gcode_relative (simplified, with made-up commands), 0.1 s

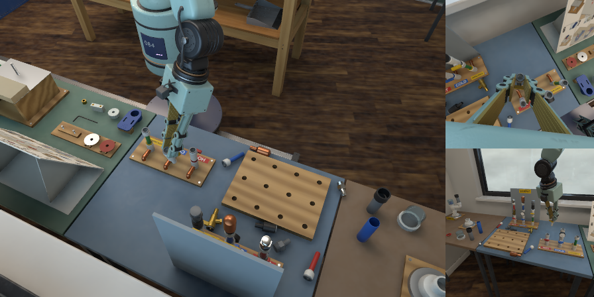R 705 452 206, 33 -19 -92, -55 -83 -3, 24. Base. Camera 1169 853 977, -54 -27 -80, -42 91 -2

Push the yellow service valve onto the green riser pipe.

G91 G1 X-5.0 Y-16.6 Z4.3 A-1.5 B-1.9 C2.6 S0.9
